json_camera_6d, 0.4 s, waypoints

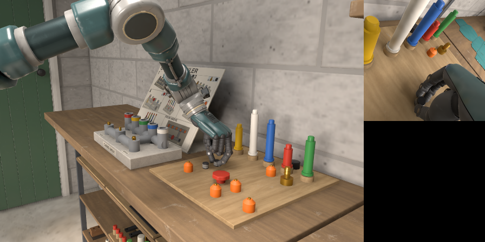R 98 107 835, 0 97 23, 84 13 -53, 10, tips 15 34 124, 24 59 126, 6 59 126, -10 40 64, -22 40 58. Base. Camera 322, 0 -97 -23
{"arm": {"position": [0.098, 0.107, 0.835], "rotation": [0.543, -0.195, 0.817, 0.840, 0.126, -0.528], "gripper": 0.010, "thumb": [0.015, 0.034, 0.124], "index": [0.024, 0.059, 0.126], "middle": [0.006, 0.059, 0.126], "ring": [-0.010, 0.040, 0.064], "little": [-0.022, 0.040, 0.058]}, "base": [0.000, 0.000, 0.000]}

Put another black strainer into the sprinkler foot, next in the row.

{"arm": {"position": [0.097, 0.094, 0.833], "rotation": [0.520, -0.197, 0.831, 0.854, 0.121, -0.506], "gripper": 0.000, "thumb": [0.016, 0.046, 0.120], "index": [0.022, 0.052, 0.124], "middle": [0.006, 0.054, 0.123], "ring": [-0.010, 0.040, 0.060], "little": [-0.021, 0.040, 0.054]}, "base": [0.000, 0.000, 0.000]}
